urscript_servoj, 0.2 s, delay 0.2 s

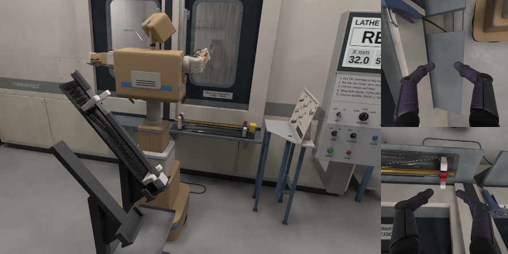R joints 98 5 -113 115 -71 -21 108, 353 -96 930, 31 3 -95, -2 100 2, 45, tips 0 -31 145, 0 31 147. L joints 80 63 -103 123 -53 -25 139, 354 303 896, 30 -18 -94, -95 0 -31, 39, tips 0 28 146, 0 -27 147. Torso joints 566. Base. Camera -1502 -556 1525, 90 17 -40, 21 -98 4
servoj([1.7022, 0.0837, -1.9752, 2.0147, -1.2370, -0.3683, 1.8907]) # right
rq_move(164) # right
set_thumb([0.000, -0.031, 0.145]) # right
set_index([0.000, 0.031, 0.147]) # right
servoj([1.3876, 1.1064, -1.7972, 2.1534, -0.9289, -0.4405, 2.4317]) # left
rq_move(177) # left
set_thumb([0.000, 0.028, 0.146]) # left
set_index([0.000, -0.027, 0.147]) # left
set_torso([0.566])
set_base([0.000, 0.000, 0.0000])

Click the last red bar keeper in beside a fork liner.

servoj([1.7188, 0.0771, -1.9712, 2.0292, -1.2442, -0.3478, 1.9115]) # right
rq_move(163) # right
set_thumb([0.000, -0.030, 0.145]) # right
set_index([0.000, 0.032, 0.146]) # right
servoj([1.3885, 1.1065, -1.7971, 2.1551, -0.9304, -0.4408, 2.4328]) # left
